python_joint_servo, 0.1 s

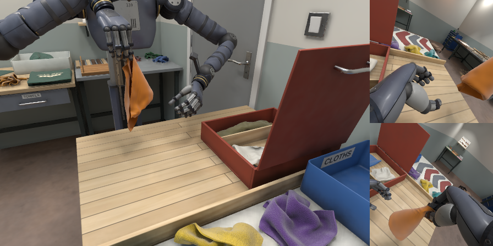R joints 66 35 -55 132 47 -99 64, 459 -67 1168, 9 9 -99, 96 24 11, 0, tips 16 42 124, 23 52 126, 5 48 126, -13 47 122, -28 49 109. L joints 25 58 -62 114 27 -8 97, 459 88 981, 1 -89 -45, -100 -1 0, 48, tips 15 -15 124, 21 -79 126, 4 -78 125, -12 -79 122, -27 -80 109. Torso joints 809. Base. Camera 1165 -195 1304, -81 37 -46, 41 91 1
right.servo_j([1.146, 0.605, -0.964, 2.311, 0.815, -1.732, 1.119])
right.gripper.move(0.000)
right.move_thumb(0.016, 0.042, 0.124)
right.move_index(0.023, 0.052, 0.126)
right.move_middle(0.005, 0.048, 0.126)
right.move_ring(-0.013, 0.047, 0.122)
right.move_little(-0.028, 0.049, 0.109)
left.servo_j([0.437, 1.009, -1.075, 1.989, 0.473, -0.137, 1.684])
left.gripper.move(0.048)
left.move_thumb(0.015, -0.015, 0.124)
left.move_index(0.021, -0.079, 0.126)
left.move_middle(0.004, -0.078, 0.125)
left.move_ring(-0.012, -0.079, 0.122)
left.move_little(-0.027, -0.080, 0.109)
torso.move(0.809)
base.move(0.000, 0.000, 0.000)

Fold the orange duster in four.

right.servo_j([1.131, 0.647, -0.933, 2.301, 0.885, -1.634, 0.991])
right.move_thumb(0.020, 0.076, 0.105)
right.move_index(0.018, 0.030, 0.116)
right.move_middle(0.005, 0.037, 0.120)
right.move_ring(-0.013, 0.048, 0.122)
left.servo_j([0.427, 0.995, -1.073, 1.965, 0.474, -0.103, 1.685])
left.gripper.move(0.049)
left.move_thumb(0.015, -0.014, 0.124)
left.move_index(0.021, -0.079, 0.125)
left.move_middle(0.003, -0.079, 0.125)
left.move_ring(-0.013, -0.078, 0.122)
left.move_little(-0.027, -0.081, 0.109)
